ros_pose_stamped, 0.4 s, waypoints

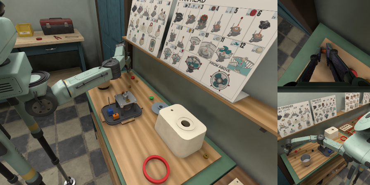R 839 463 45, 34 23 -91, 57 -82 0, 13. Base. Camera 365 -591 615, 40 71 -58, 88 -47 3
pose: {position: {x: 0.8389, y: 0.4631, z: 0.0448}, orientation: {x: -0.933, y: -0.292, z: -0.199, w: 0.062}}
gripper: {position: 0.0134}
base: {forward: 0.0000, left: 0.0000, turn_left: 0.000}

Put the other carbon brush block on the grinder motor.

pose: {position: {x: 0.7832, y: 0.3465, z: 0.1039}, orientation: {x: -0.987, y: -0.076, z: -0.138, w: 0.041}}
gripper: {position: 0.0073}
base: {forward: 0.0000, left: -0.0001, turn_left: 0.000}
